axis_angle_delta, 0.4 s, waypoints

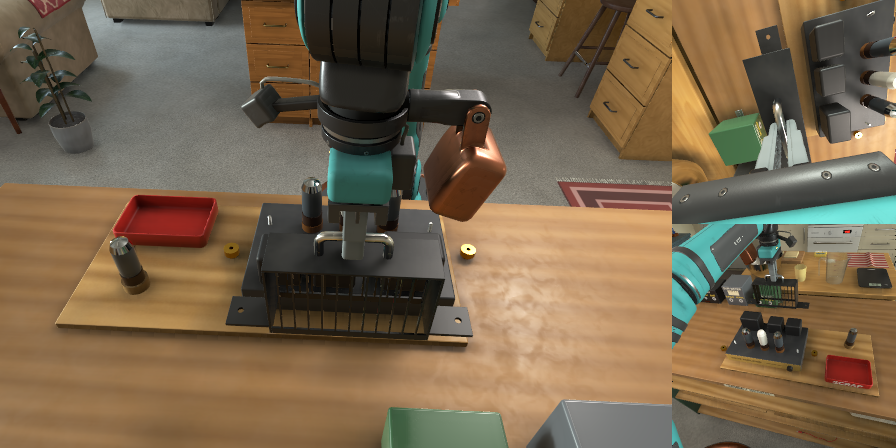R 805 -7 237, 0 0 -100, -99 -17 1, 9. Base. Camera 1117 36 547, -72 -14 -68, -21 98 2

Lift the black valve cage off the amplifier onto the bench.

position: 2.3 0.4 -8.9; rotation: 0.14 -0.62 0.77 0.6; gripper: 0.0
base: 0.0 0.0 0.0
